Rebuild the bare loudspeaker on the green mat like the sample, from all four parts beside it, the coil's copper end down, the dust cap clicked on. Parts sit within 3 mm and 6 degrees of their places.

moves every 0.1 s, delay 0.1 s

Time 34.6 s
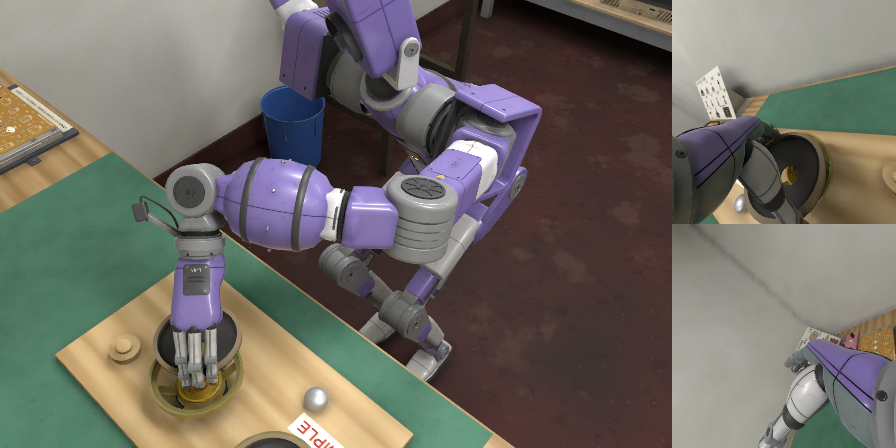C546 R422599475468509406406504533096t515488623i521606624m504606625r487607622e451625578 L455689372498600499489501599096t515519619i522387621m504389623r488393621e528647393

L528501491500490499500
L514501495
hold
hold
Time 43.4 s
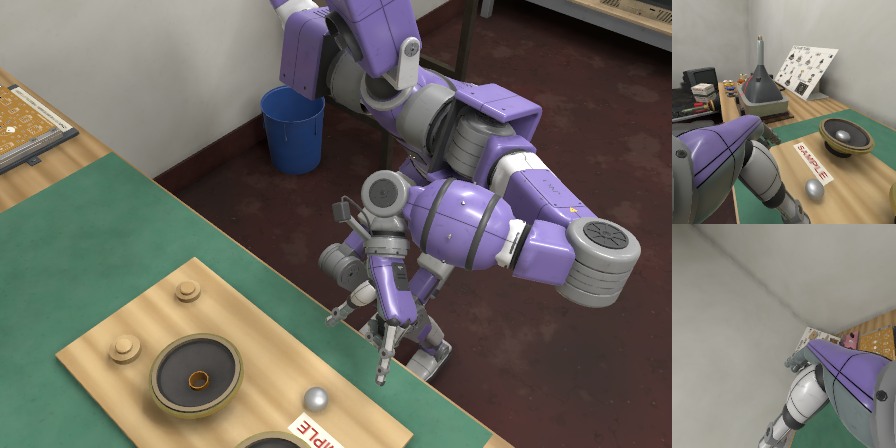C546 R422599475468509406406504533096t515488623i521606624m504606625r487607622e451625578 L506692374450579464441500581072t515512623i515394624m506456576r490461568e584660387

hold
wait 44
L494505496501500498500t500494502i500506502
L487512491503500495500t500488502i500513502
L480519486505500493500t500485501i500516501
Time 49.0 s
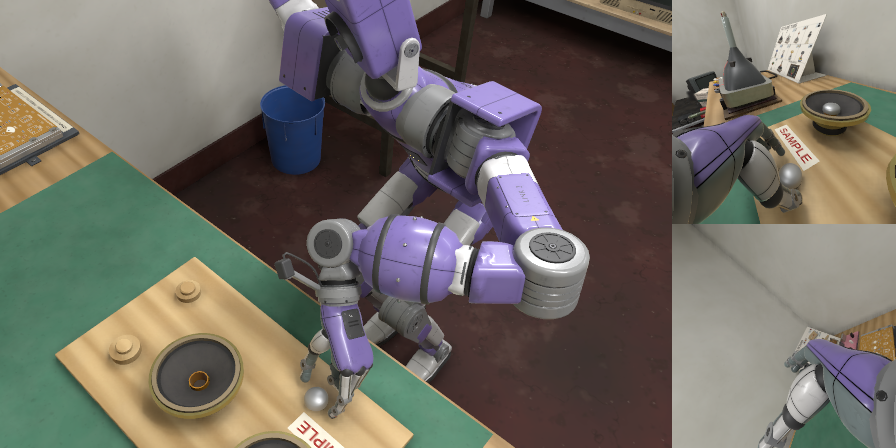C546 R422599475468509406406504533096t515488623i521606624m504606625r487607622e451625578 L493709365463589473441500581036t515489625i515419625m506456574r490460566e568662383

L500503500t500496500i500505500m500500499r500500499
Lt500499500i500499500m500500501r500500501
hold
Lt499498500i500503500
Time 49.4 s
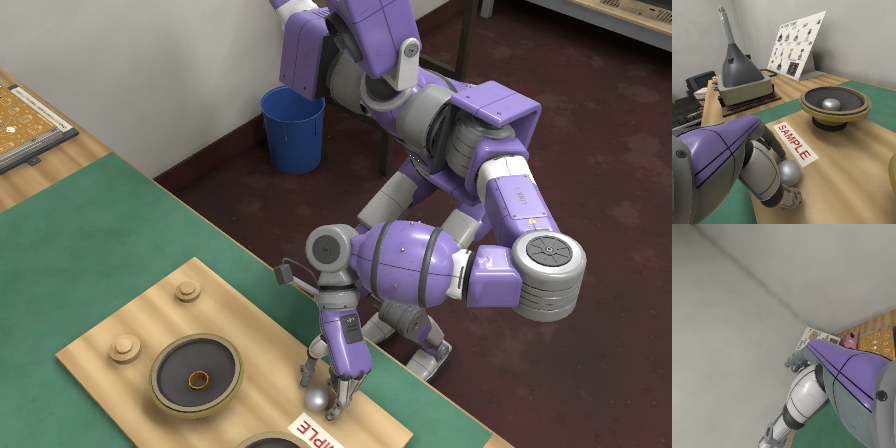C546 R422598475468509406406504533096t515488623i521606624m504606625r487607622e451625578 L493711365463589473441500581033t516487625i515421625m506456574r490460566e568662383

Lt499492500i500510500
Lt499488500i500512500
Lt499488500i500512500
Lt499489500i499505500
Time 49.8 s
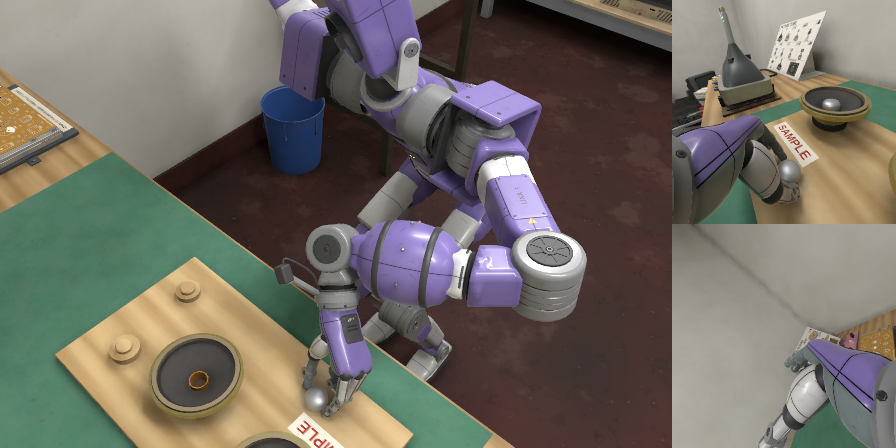C546 R422598475468509406406504533096t515488623i521606624m504606625r487607622e451625578 L493710365463589473441500581020t516479625i515431626m506456574r490460566e568662383

Lt499498499i500503499
Lt500495498i501506498m500500497r500500498
Lr500500497
Lt500493499i501507499m500500497r500500497
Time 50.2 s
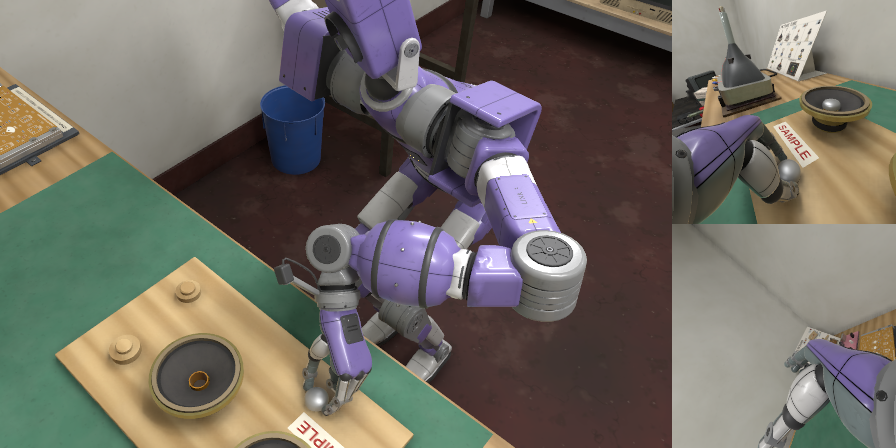C546 R422599475468509406406504533096t515488623i521606624m504606625r487607622e451625578 L493711365463589473441500581020t516479624i515432625m506456572r490460564e568662383

Lm500500497r500500497
Li500506499m500500497r500499498
Lr500499498
hold
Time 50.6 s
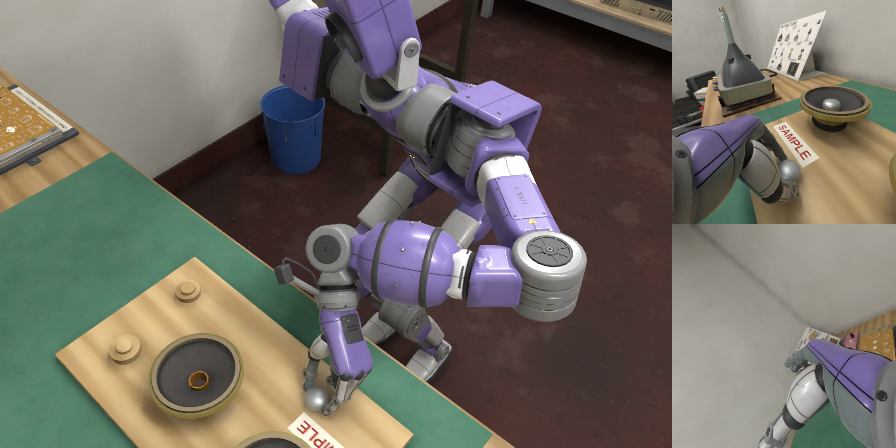C546 R422598475468509406406504533096t515488623i521606624m504606625r487607622e451625578 L493711365463589473441500581020t516479625i515432626m506456569r490459561e568662383

L500500500
L500495500
L500488500
L500478500
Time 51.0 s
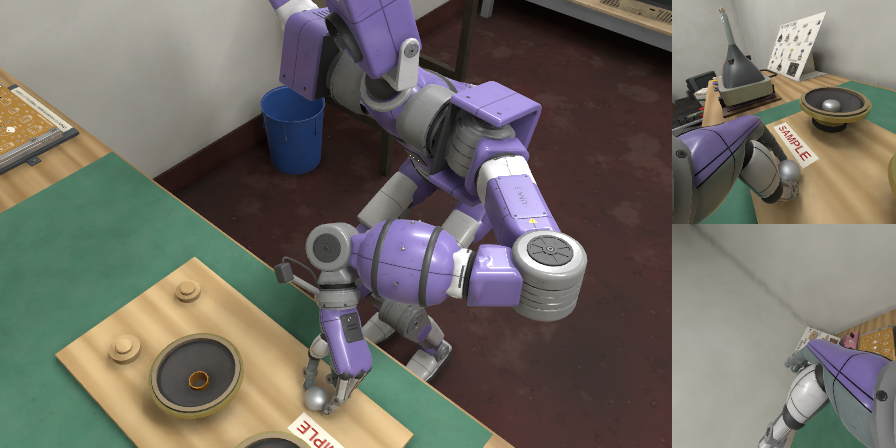C546 R422599475468509406406504533096t515488623i521606624m504606625r487607622e451625578 L493707365463589473441500581020t515479625i515432626m506456569r490459561e568662383

L499472500e502487501
L497467500500501500500e499485502
L492465501500502500500e495485502
L480468504500505500500e485484502
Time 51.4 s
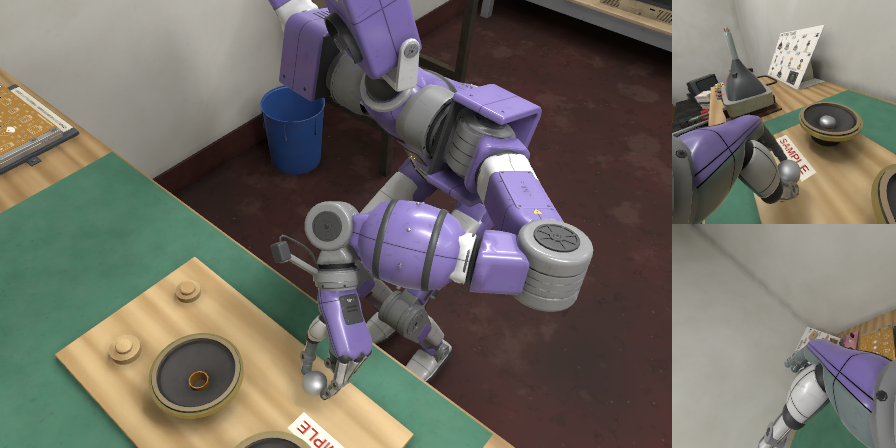C546 R422598475468509406406504533096t515488623i521606624m504606625r487607622e451625578 L491695365463589474442500582020t515479625i515432626m506456569r490459561e568656384

L468475506500507500500e476484502
L460482507500509500500
L457485508500510500500
L456488509500510500500
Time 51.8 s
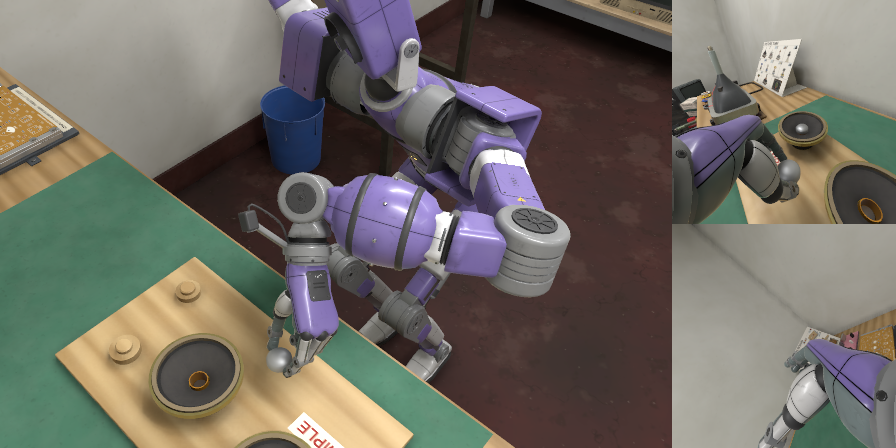C546 R422599475468509406406504533096t515488623i521606624m504606625r487607622e451625578 L476686368460589479453500588020t515479625i515432626m506456569r490459561e555650385

L459489508500509501500
L468492506499507501500
L478494504499505501500t499493499i501507499m500500499
L490497502500503500500t499492499i501508499r500500499
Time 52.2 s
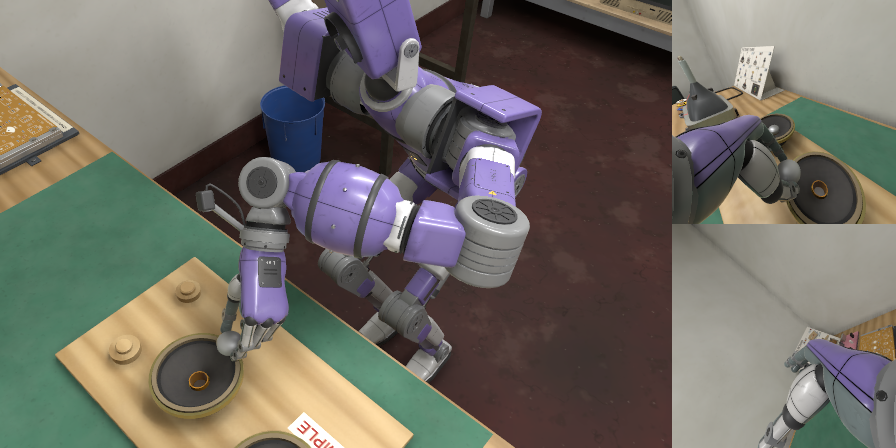C546 R422599475468509406406504533096t515488623i521606624m504606625r487607622e451625578 L461683371458589483462500593019t515478625i515432626m506456568r490459561e545649387

L497499501t500494499i501507499
hold
hold
L493506497i501506498r500500501e495500501
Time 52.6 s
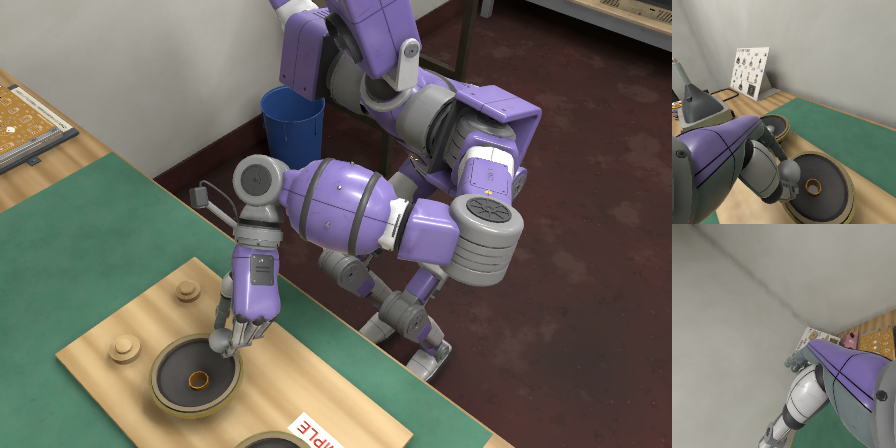C546 R422599475468509406406504533096t515488623i521606624m504606625r487607622e451625578 L461682371458589484463500593020t515479625i515432626m506456568r490459560e544649387

L486513494500500501500e490504501
L479520492e484507502
L477524492
L482523494
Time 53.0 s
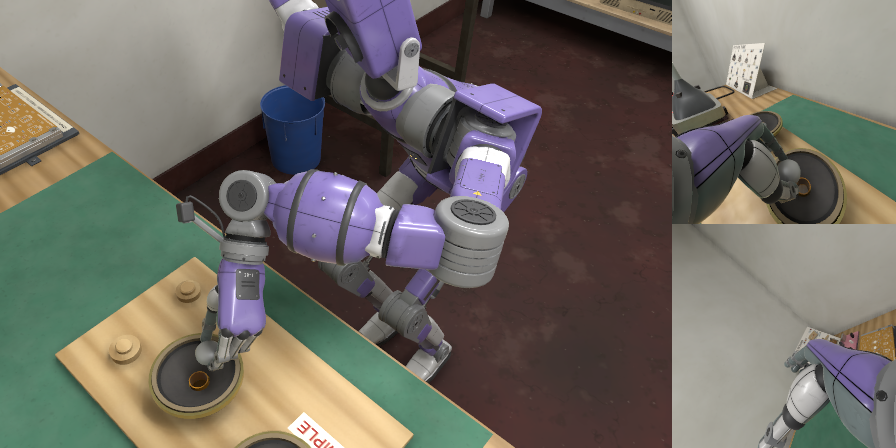C546 R422599475468509406406504533096t515488623i521606624m504606625r487607622e451625578 L453690368457589484463499593020t515479625i515432625m506456568r490459561e538651388

L491520497
L497517498
L499516499
L500513500
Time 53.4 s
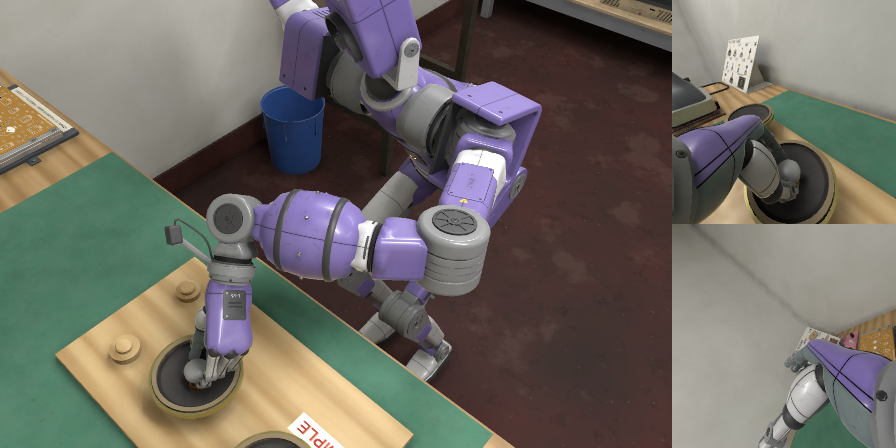C546 R422598475468509406406504533096t515488623i521606624m504606625r487607622e451625578 L450698367457589484463500593020t515479625i515432625m506456568r490459561e536656387

L500509500
L500504500
hold
hold
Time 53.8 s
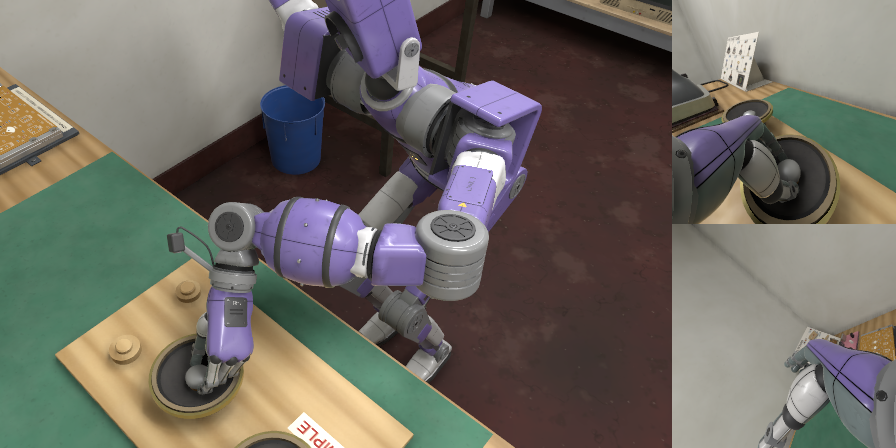C546 R422598475468509406406504533096t515488623i521606624m504606625r487607622e451625578 L450700367457589484463499593019t515478625i515432625m506456568r490459561e536657387

Lt500497500i500503500
L500500500t500501500i500501500
L500499500i500499500
L500498500t500502500i500498500
L500497500t500502500i500498500
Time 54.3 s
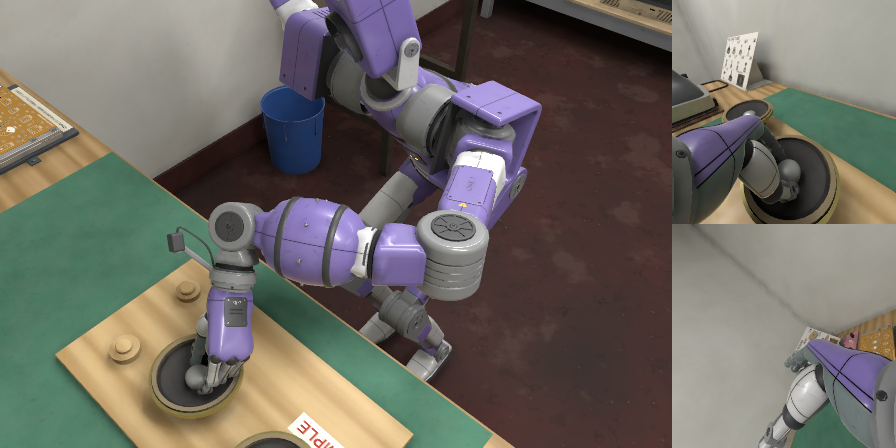C546 R422599475468509406406504533096t515488623i521606624m504606625r487607622e451625578 L450699367457589484463499593021t515479625i515431626m506456568r490459561e536657387

L500496500t500497499i500503499m500500507r500501505
L500494500t500492499i500508499m500500505r500501504
L501493499t500488498i501511498m500499500r500500499
L501493499t500497500i500502500m500500502r500500502
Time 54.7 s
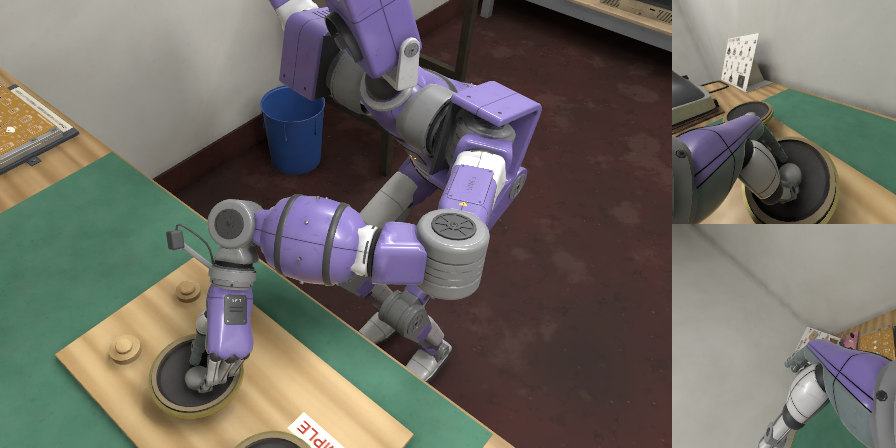C546 R422599475468509406406504533096t515488623i521606624m504606625r487607622e451625578 L451697367457589484463500593012t515473624i516437625m506456572r490460564e536656387

L500495499t500499501i500502501e501494501
L500496500t500500501
Lt500497500i500504500
L500499500t500495500i500506500
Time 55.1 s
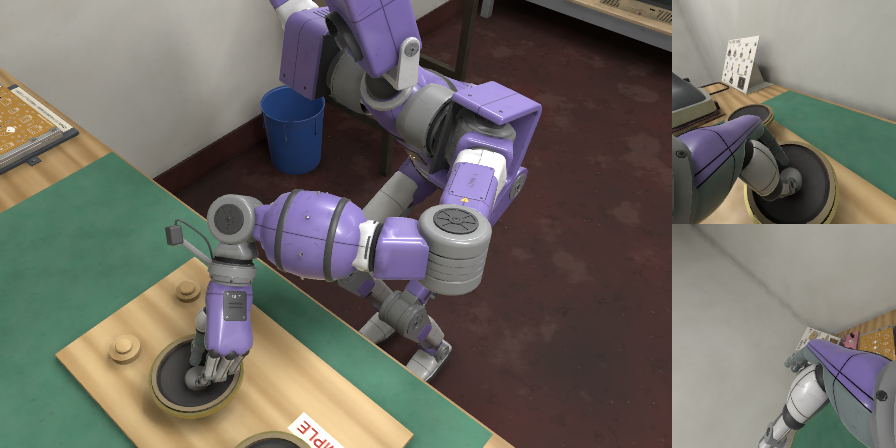C546 R422598475468509406406504533096t515488623i521606624m504606625r487607622e451625578 L451695367457589483463500593009t515472624i516438626m506457574r490460566e536654387

hold
Lt500496500i501505500
Lt500496500i501506500
Lt500496500i501506500
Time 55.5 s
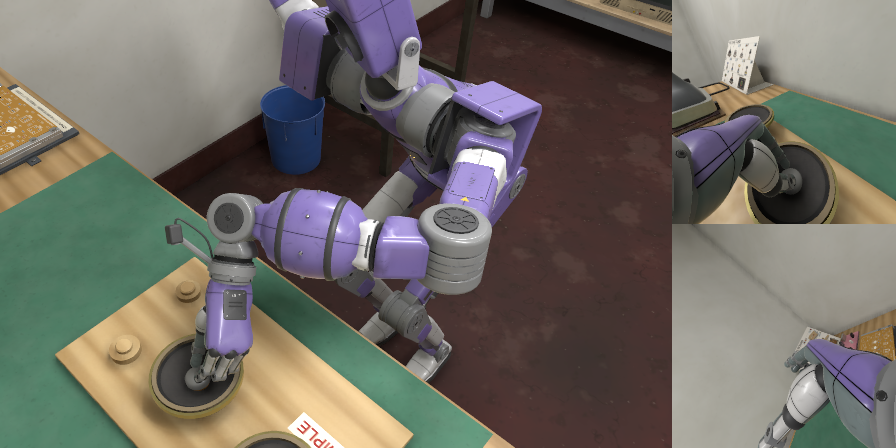C546 R422599475468509406406504533096t515488623i521606624m504606625r487607622e451625578 L451695367457589484463500593000t515466624i516445626m506457574r490460566e536654387

Lt500496500
L500502501t499496500
L499505502499500499500t500496500
L499506501t500495500
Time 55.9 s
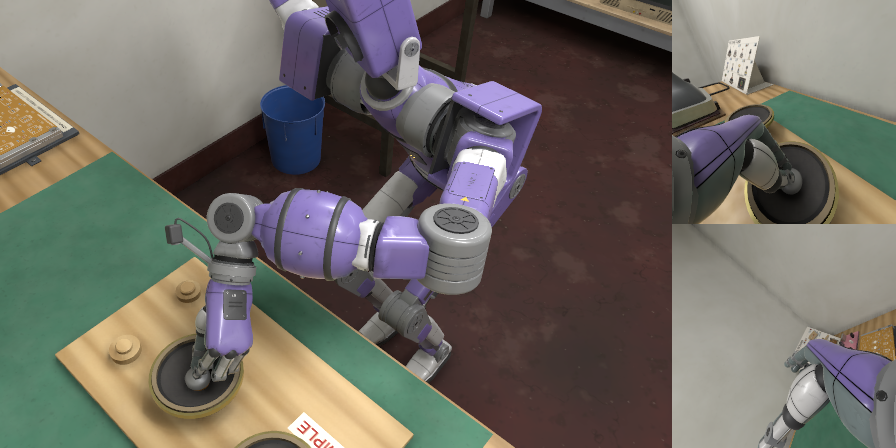C546 R422598475468509406406504533096t515488623i521606624m504606625r487607622e451625578 L451696367457589483463500593000t515462624i517449626m506457574r490460566e536654387

L499506500t500495500
L500507500t500493498i501508498m500500499r500500499
L500509499t501487495i502515495m500500497r500500497
L500510498t501483493i503518493
